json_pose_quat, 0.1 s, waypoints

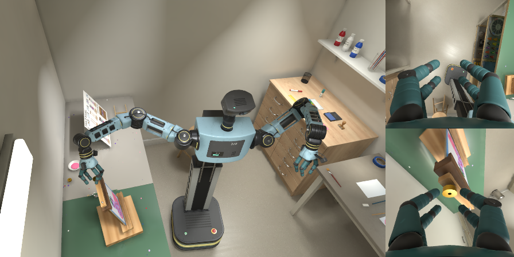R 212 -703 423, 42 15 -90, 20 94 26, 35, tips 18 -26 131, 19 26 131, -19 25 131, -19 -25 131. L 339 335 612, 31 0 -95, 26 -96 9, 36, tips 19 26 131, 19 -26 131, -19 -26 131, -19 26 131. Base. Camera 998 -429 1589, -69 18 -70, 13 98 12
{"right": {"position": [0.212, -0.703, 0.423], "rotation": [0.201, 0.128, 0.965, 0.106], "gripper": 0.035, "thumb": [0.018, -0.026, 0.131], "index": [0.019, 0.026, 0.131], "middle": [-0.019, 0.025, 0.131], "ring": [-0.019, -0.025, 0.131]}, "left": {"position": [0.339, 0.335, 0.612], "rotation": [0.023, 0.979, 0.134, 0.155], "gripper": 0.036, "thumb": [0.019, 0.026, 0.131], "index": [0.019, -0.026, 0.131], "middle": [-0.019, -0.026, 0.131], "ring": [-0.019, 0.026, 0.131]}, "base": [0.000, 0.000, 0.000]}

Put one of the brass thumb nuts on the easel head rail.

{"right": {"position": [0.217, -0.702, 0.419], "rotation": [0.045, 0.108, 0.987, 0.111], "thumb": [0.018, -0.025, 0.131]}, "left": {"position": [0.338, 0.336, 0.612], "rotation": [0.027, 0.978, 0.133, 0.156], "index": [0.019, -0.027, 0.131], "middle": [-0.019, -0.026, 0.132], "ring": [-0.019, 0.026, 0.130]}}
